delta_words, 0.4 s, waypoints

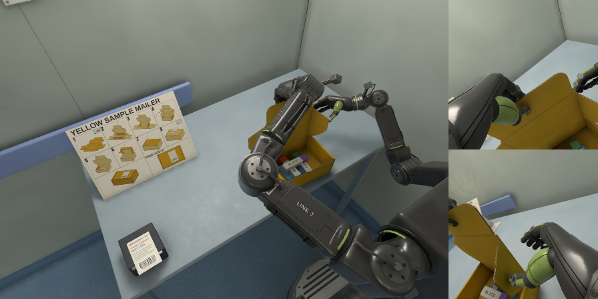R 341 733 805, -77 46 -45, -51 -1 86, 65, tips 15 6 125, 21 86 125, 4 87 125, -13 87 122, -27 88 110. L 208 623 752, 8 98 21, 32 17 -93, 0, tips 15 -41 124, 20 -54 125, 3 -51 125, -13 -49 122, -28 -50 110. Base. Camera 1687, -4 75 66, 100 5 0

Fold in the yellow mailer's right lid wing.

R left 34 down 1 near 27 tipaway 0 close 61t504546489i500475497m500485499r500491500l500491499 L left 2 down 3 ccw 1t503461476i499524487m503515492r501508496l501502499 B500500500
